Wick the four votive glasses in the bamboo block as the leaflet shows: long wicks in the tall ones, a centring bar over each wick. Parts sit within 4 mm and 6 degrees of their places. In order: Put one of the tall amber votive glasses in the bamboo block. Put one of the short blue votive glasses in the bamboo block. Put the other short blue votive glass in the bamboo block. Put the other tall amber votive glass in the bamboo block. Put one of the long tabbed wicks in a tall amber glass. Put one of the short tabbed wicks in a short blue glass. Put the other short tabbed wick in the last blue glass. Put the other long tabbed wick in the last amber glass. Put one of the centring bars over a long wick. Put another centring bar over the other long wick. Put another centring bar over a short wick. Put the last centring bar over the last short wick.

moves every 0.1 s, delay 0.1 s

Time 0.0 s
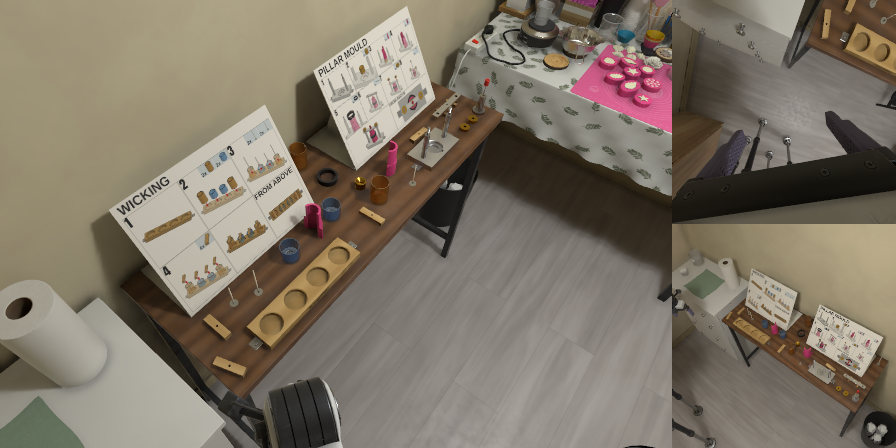C552 R485676290491599510510491599110e523638202

hold
B501499500
B505496500
B510491500
B516487500
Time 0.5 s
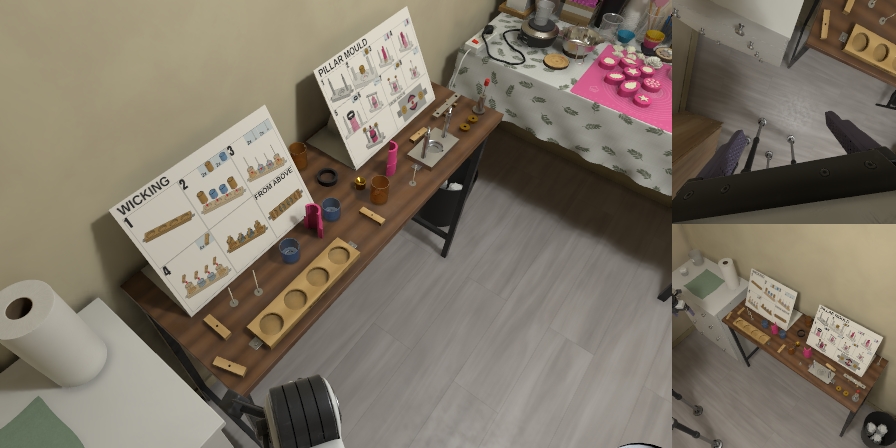C552 R485676292491599510510491599110e524638205

B521483501
B525479501
B529475501
B533471500
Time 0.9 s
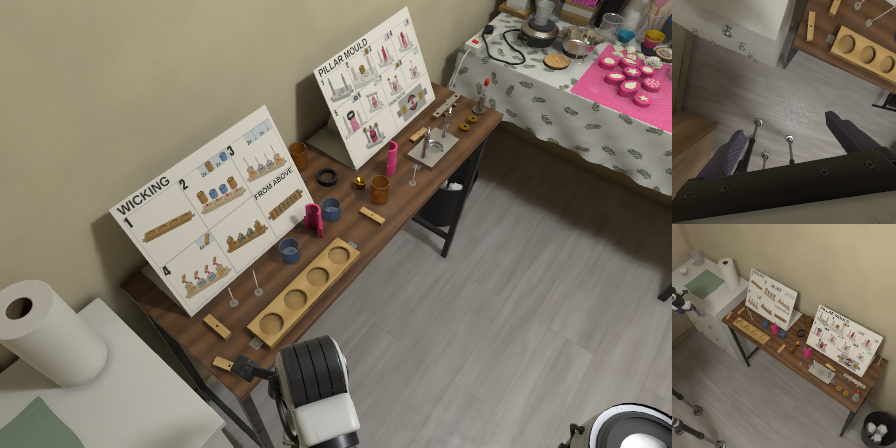C552 R488676305491599510510491599110e526638218

B537468500
B541466501
B544464501
B546461501
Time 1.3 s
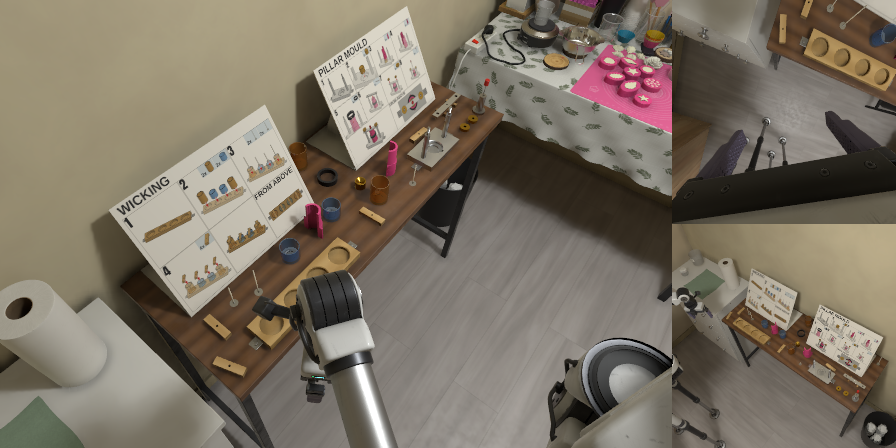C552 R492676328491599510510491599110e531638240

B548459501
B550458501
B552457501
B552456501
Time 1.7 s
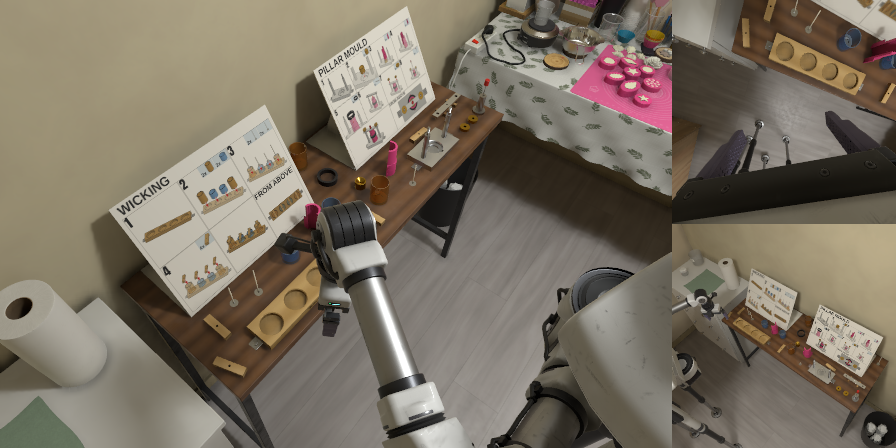C552 R498676355491599510509491599110e537638268

B552456501
B551456501
B551457501
B549459501
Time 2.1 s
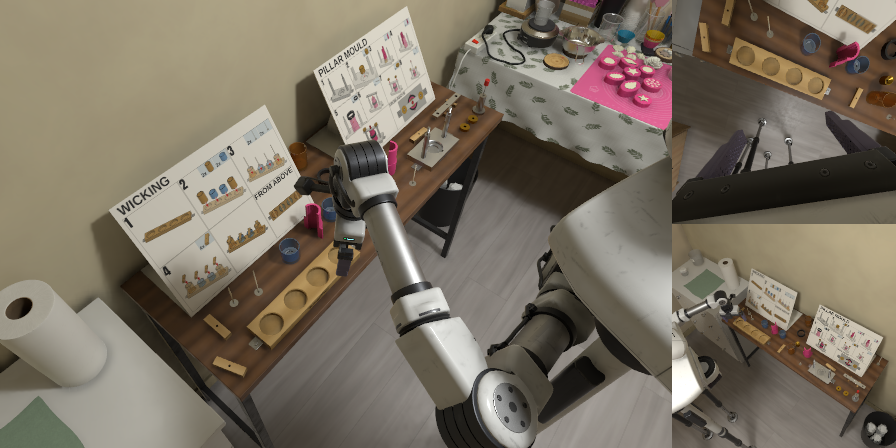C552 R503676384491599510509491599110e543638297

B547460501
B545462501
B542464501
B539467501
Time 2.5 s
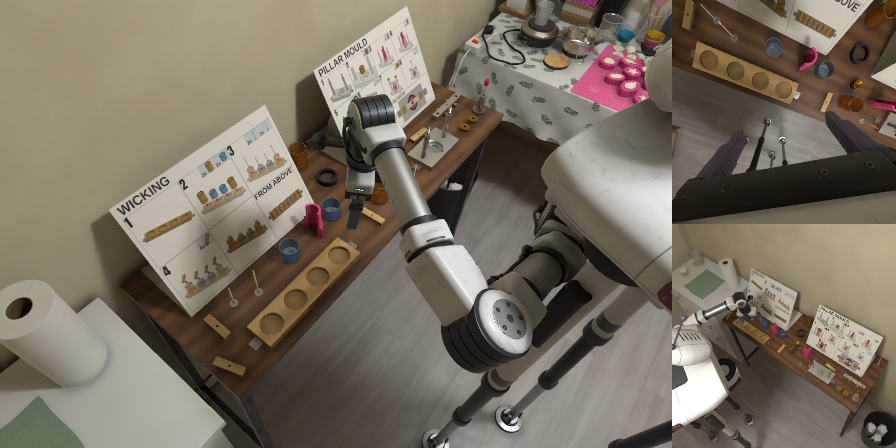C552 R508676409491599509509491599110e548638322

B535470500
B531474500
B527478501
B523481501
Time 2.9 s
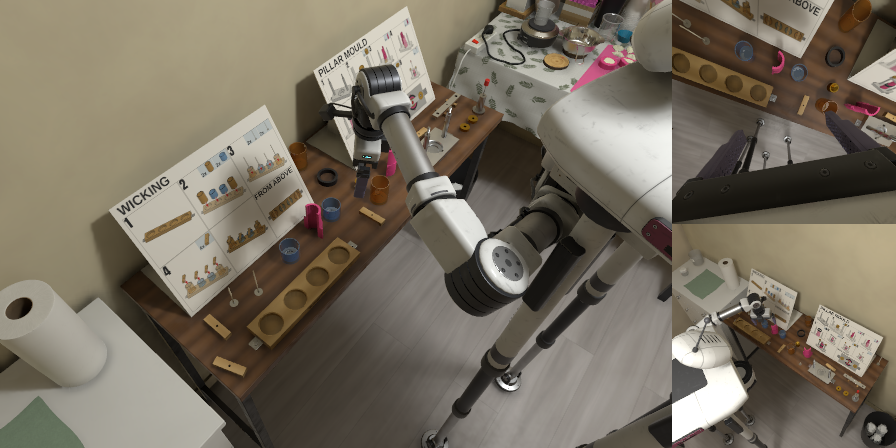C552 R512676427491599509509491599110e551638340

B518485500
B513489500
B508493500
hold
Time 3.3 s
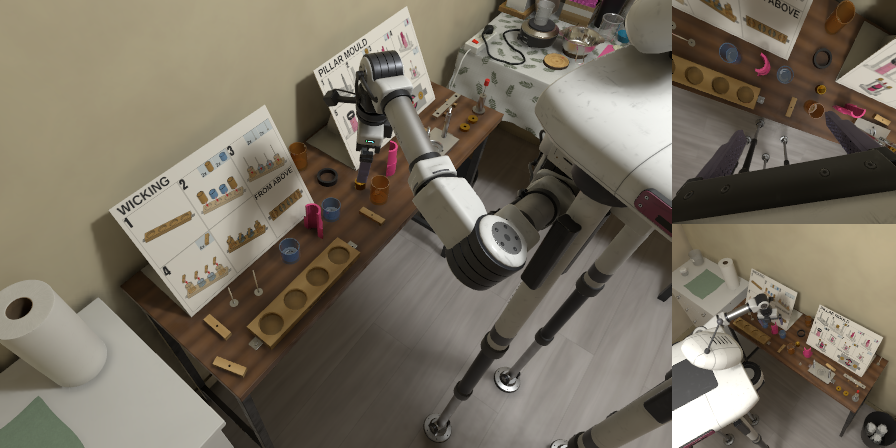C552 R513676435491599509509491599110e552638347

hold
hold
hold
hold
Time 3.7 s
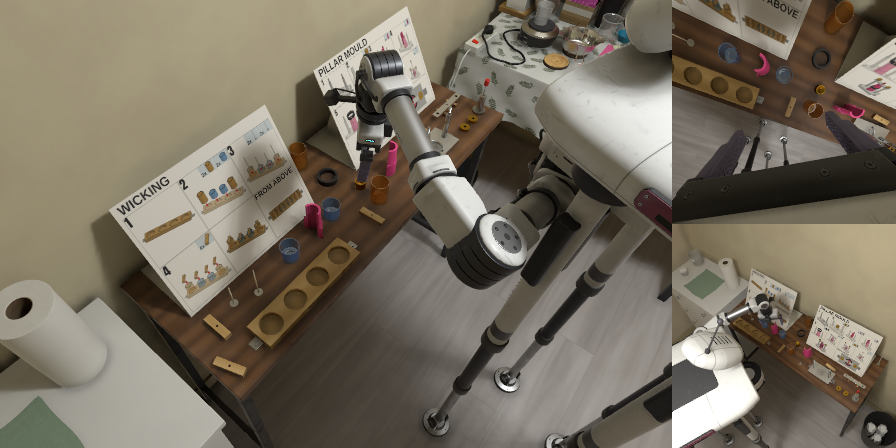C552 R513676434491599510509491599110e552638347

hold
Re493514501
Re487527503
Re485531505
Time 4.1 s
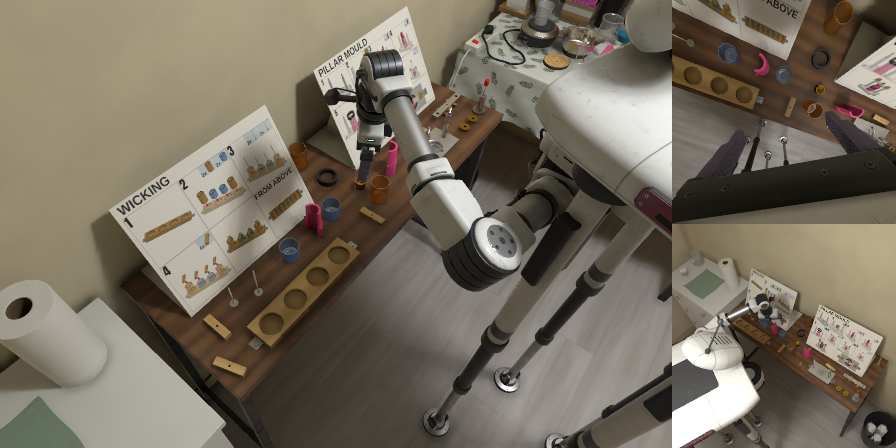C552 R513675434491599510509491599110e550644348

Re485531507
R501500501500500500460e487526508
R504501506500502501460e493509506
R508500512499505502460e499489503
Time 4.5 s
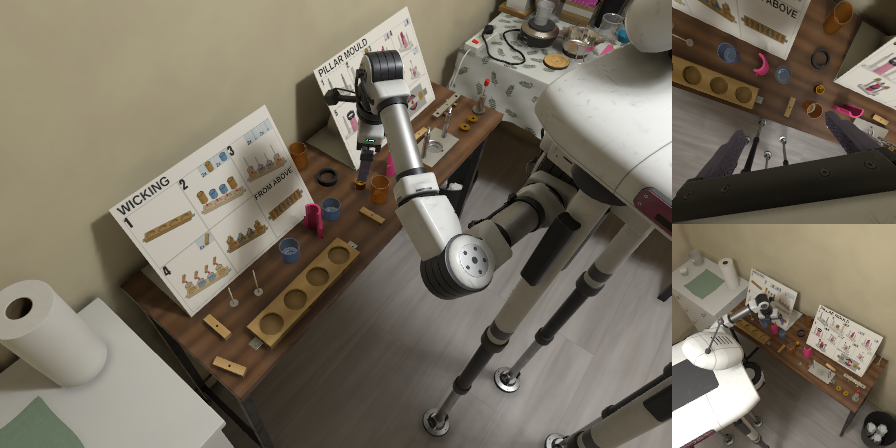C552 R514676436491599510510491599110e545653351

R510500516499509505500e499486504
R511500519500512507460
R511500521501514507471
R512501522502516507500
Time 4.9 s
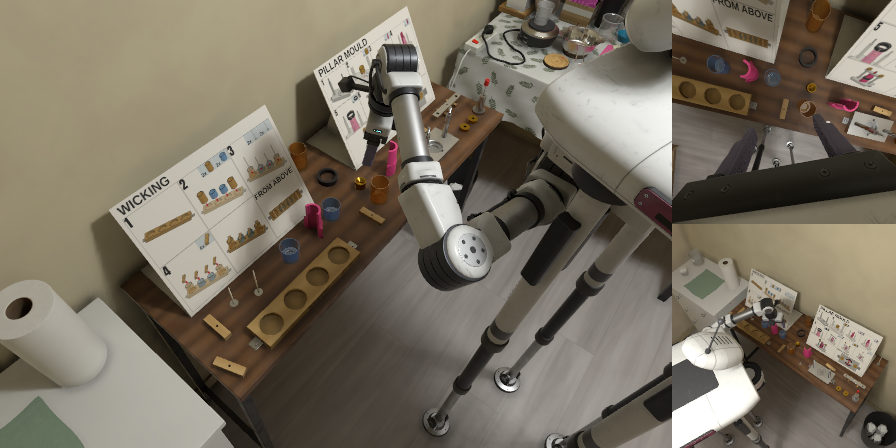C552 R518676443484598512527493596070e543650353

R512505521502516508500
R510509519502516508500
R508515517503516508500
R506520514503515508500
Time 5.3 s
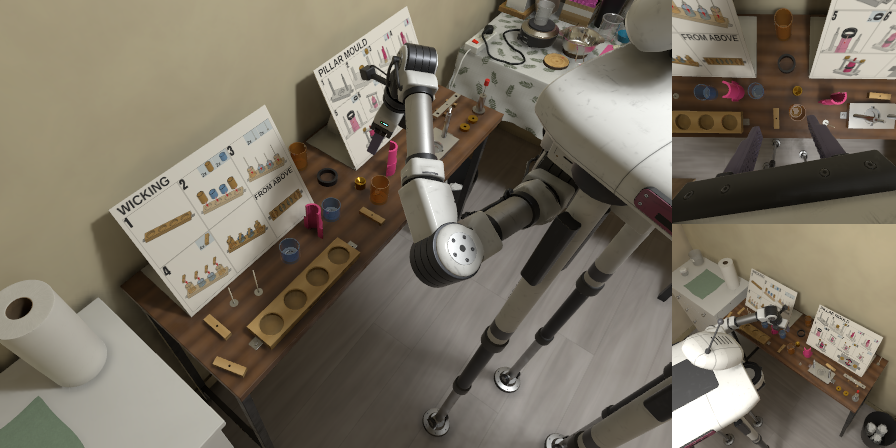C552 R523679452476595520550495586063e541654355

R505522511503515507500
R504522509504516507500
R503524507505516507500
R503524506505516507500
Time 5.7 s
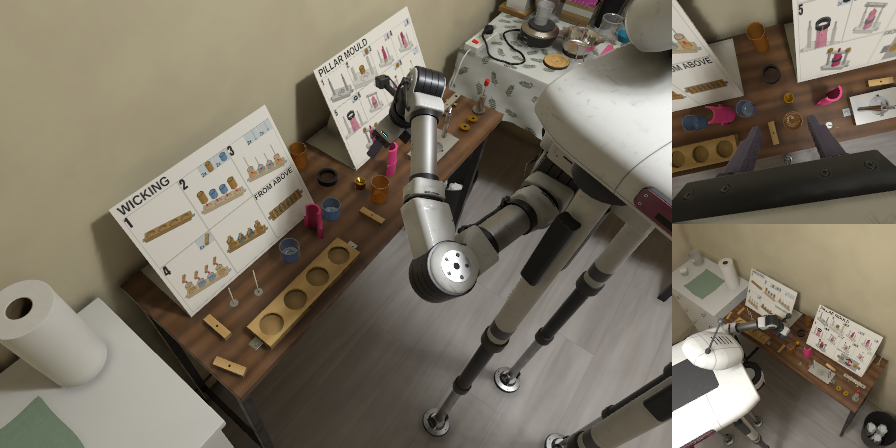C552 R525689456472591532569497572063e543665352

R502524506506515507500
R501525505506515506500
R502525504506516505500
R502524503506516505500
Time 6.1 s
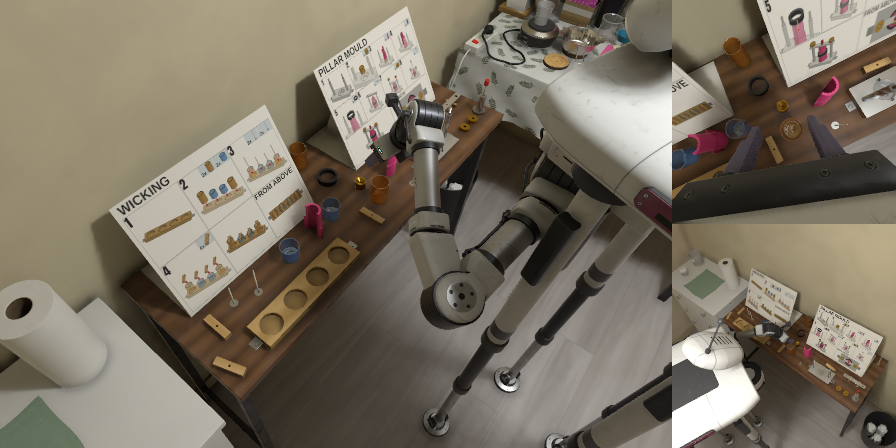C552 R525700459473585546585498553063e550681347

R502521503506513505500
R501513502504508503500
hold
hold
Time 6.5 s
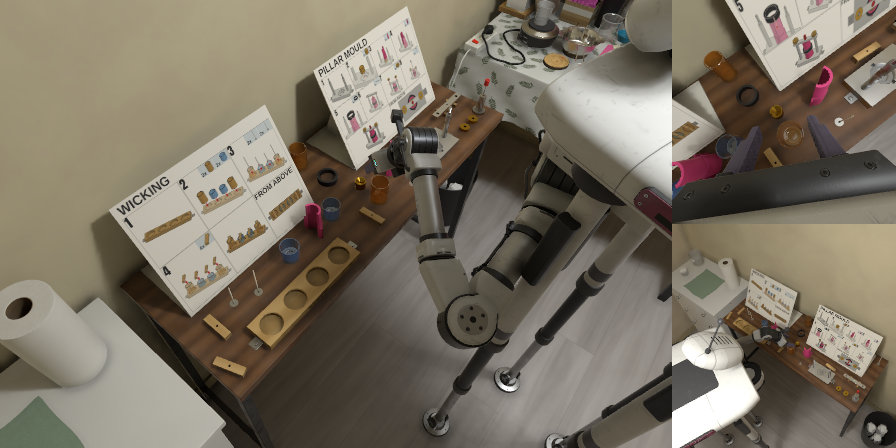C552 R526706460475580554591500541063e556689344

hold
Re500509503
Re500524510
Re501534515
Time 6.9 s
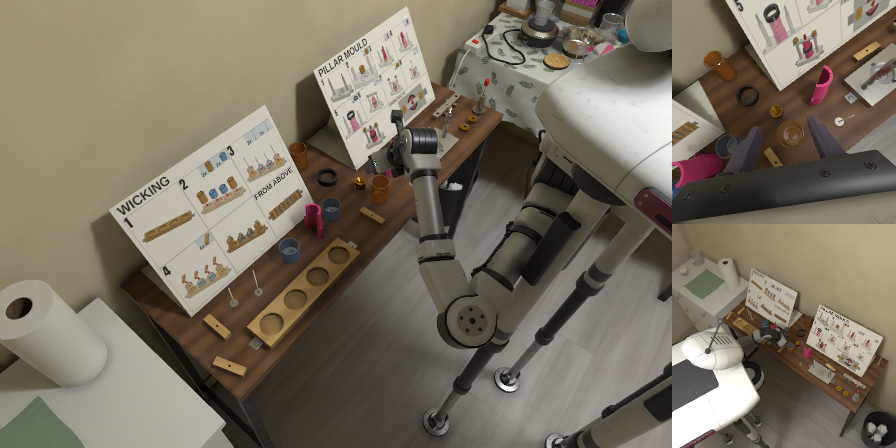C552 R526706459476580554591500542063e556694346

Re501535518
Re501534520
Re502534522
R501500501e502532523
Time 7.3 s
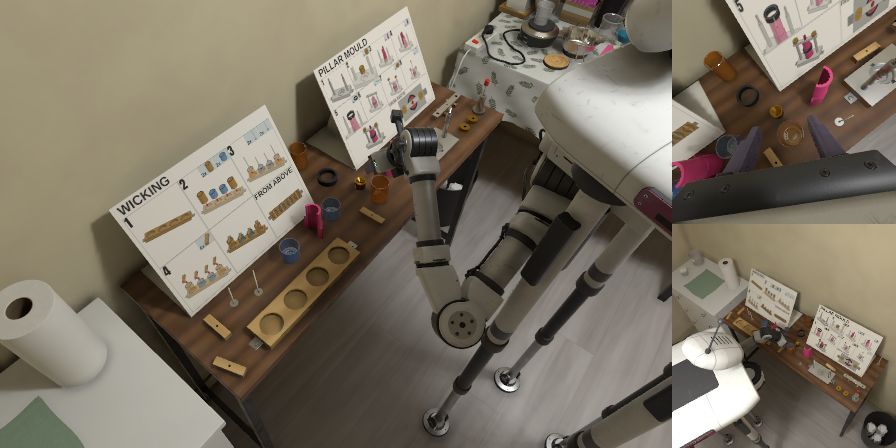C552 R526706459475580554591500542063e557709354

Re502530524
R500500500500500500500e503528525
R500502500e505527525
R501510501500501500500e513529522
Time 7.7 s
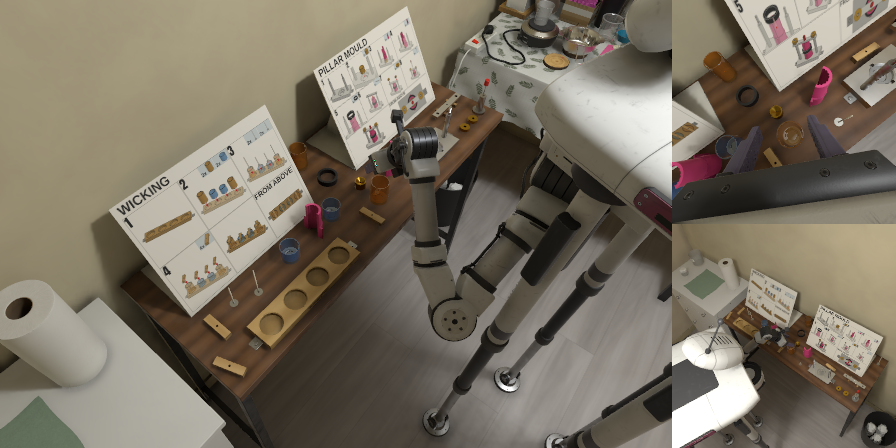C552 R526706459475580554591499542063e559722365

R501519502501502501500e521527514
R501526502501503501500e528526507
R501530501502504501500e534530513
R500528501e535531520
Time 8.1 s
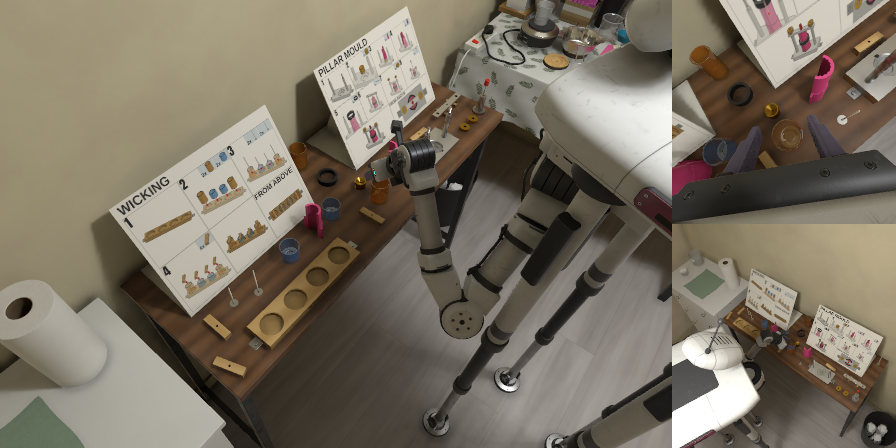C552 R526716460477579557593500538063e571734371

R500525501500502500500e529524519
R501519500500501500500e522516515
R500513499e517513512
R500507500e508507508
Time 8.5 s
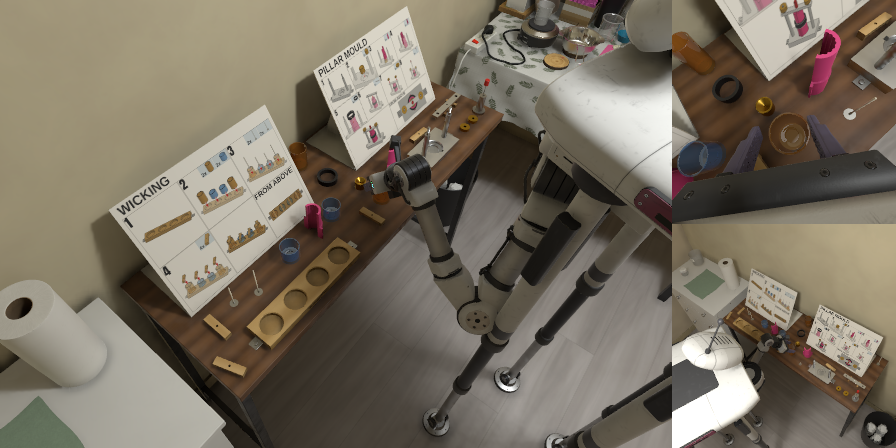C552 R526724460478578558593499536063e582743378

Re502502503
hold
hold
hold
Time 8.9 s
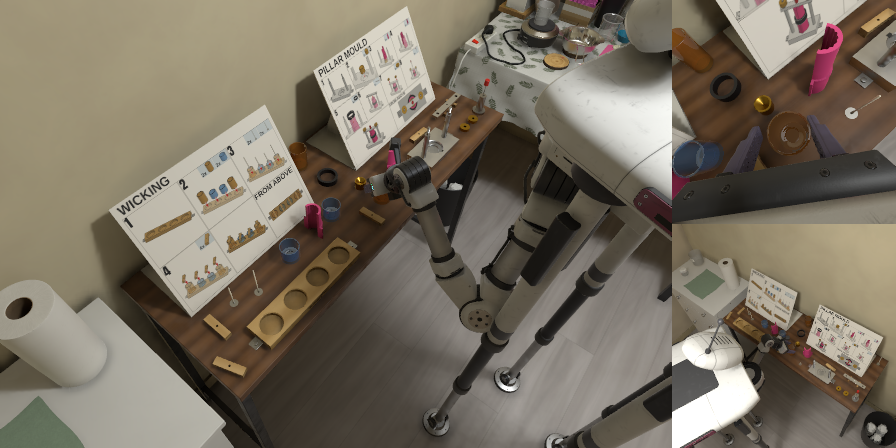C552 R527725460478578558593499536063e582744379

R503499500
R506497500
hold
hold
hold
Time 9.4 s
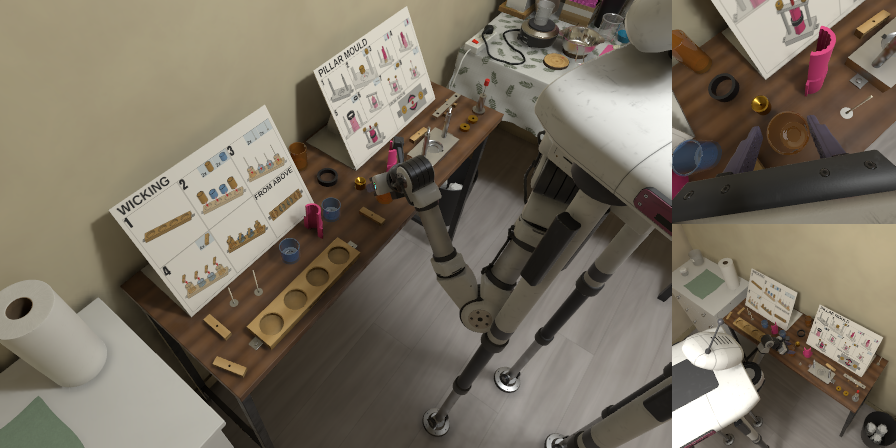C552 R528724460478578558593500536063e582744379

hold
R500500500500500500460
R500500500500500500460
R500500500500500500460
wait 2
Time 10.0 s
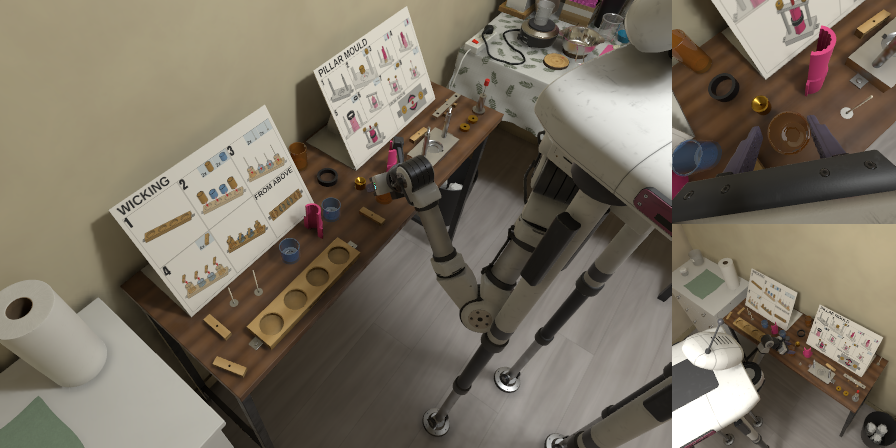C552 R528724460478578558593500536058e582744379

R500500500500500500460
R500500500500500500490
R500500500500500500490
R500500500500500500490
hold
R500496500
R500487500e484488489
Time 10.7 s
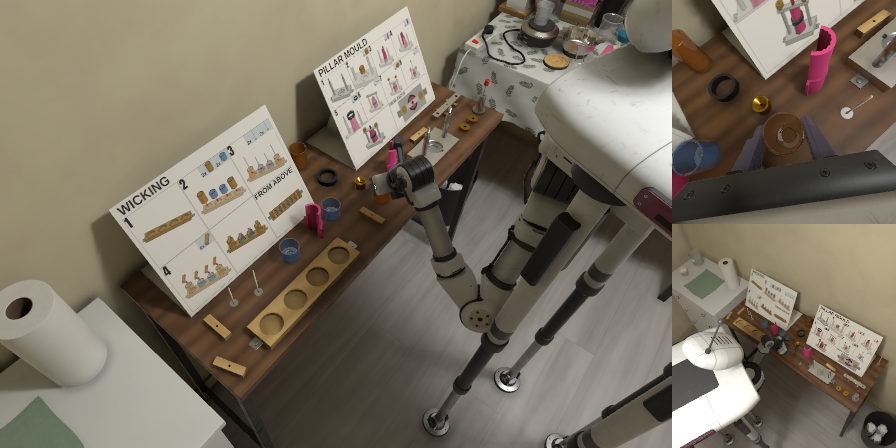C552 R528724460478578558593500536049e582743379

R500476501500499500500e470477479
R499464502500497500500e455461469
R497456505500495500500e445446467
R496452510500494500500e443444482
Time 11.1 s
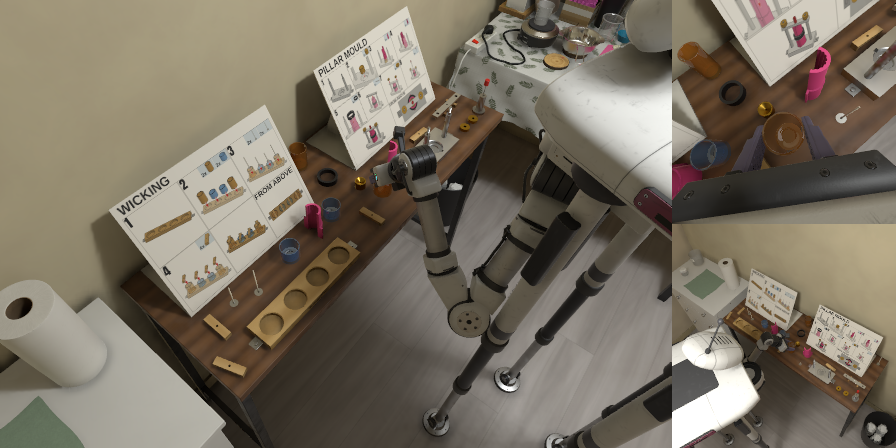C552 R528712461476579557592500539049e563727367

R495454517501493500500e447448499
R493462524501494501500e453449506
R490473531500494501500e458455516
R489485539500494500500
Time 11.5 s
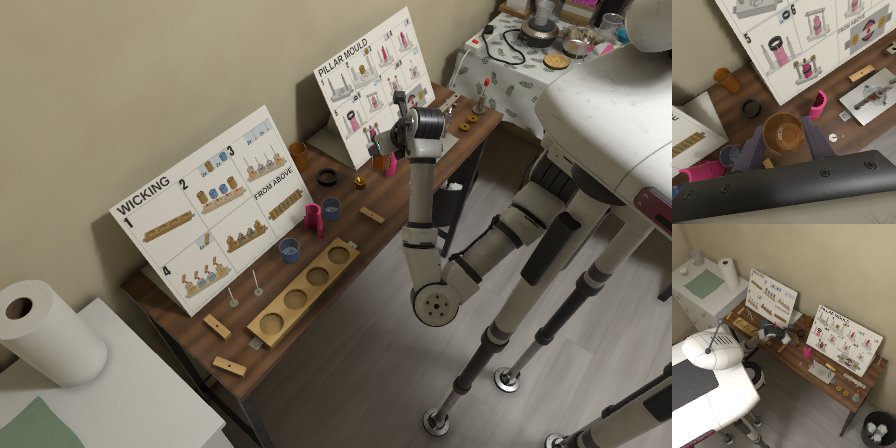C552 R525695469470579554588500548049e542705370

R488494543501494500500
R488500542501494501500
R490503535500495501500
R493506523
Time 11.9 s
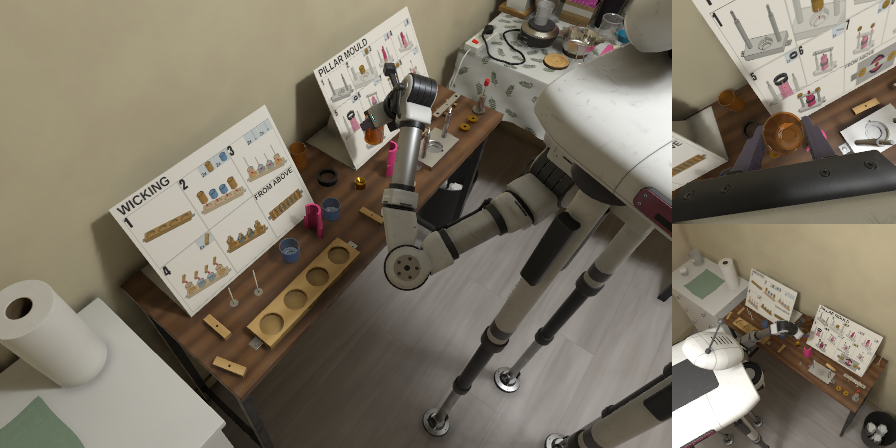C552 R520692487466579552583500555049e531697385

R496506512
hold
R500501501
R500500500
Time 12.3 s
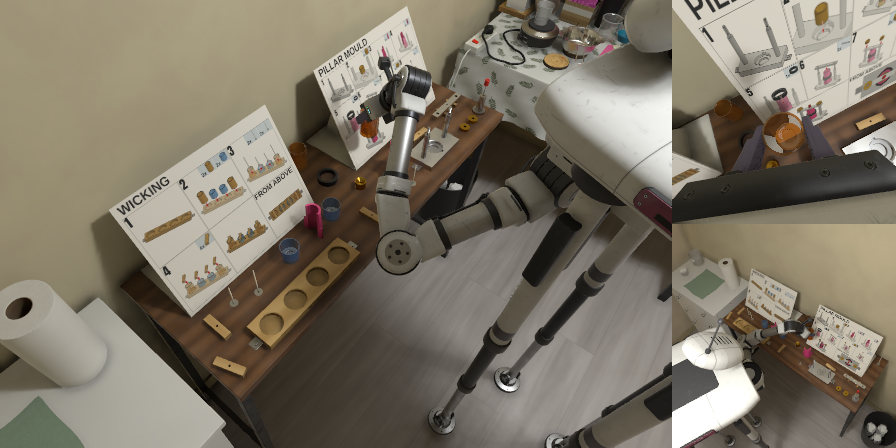C552 R519694492465579551583500556049e530697387

hold
B500499502
B499495509
B498489520
